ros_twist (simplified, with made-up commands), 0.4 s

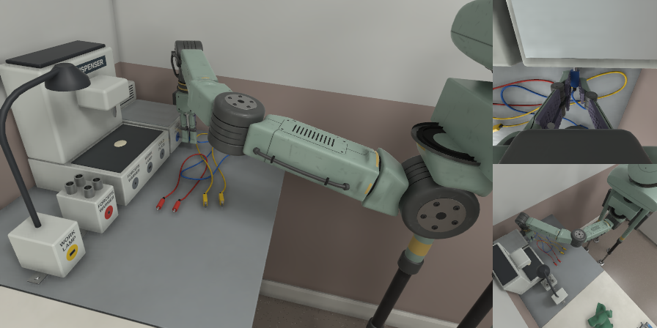R 737 -400 46, 0 -1 -100, -12 -99 1, 13. Base. Camera 528 458 503, 3 -85 -53, -99 -8 8

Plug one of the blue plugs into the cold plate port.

twist: {linear: {x: 0.040, y: -0.006, z: -0.001}, angular: {x: 0.00, y: 0.00, z: 0.00}}
gripper: {position: 0.000}
cmd_vel: {linear: {x: 0.000, y: 0.000}, angular: {z: 0.000}}
